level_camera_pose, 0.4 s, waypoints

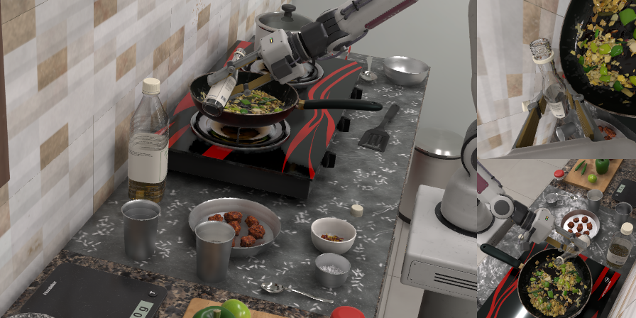R 23 682 1627, -83 56 4, 55 80 25, 44. Camera 917, 4 47 88, 100 -9 0
R506671657417556504555580525044

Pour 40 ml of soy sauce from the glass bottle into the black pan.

R507666652423561519561560552030
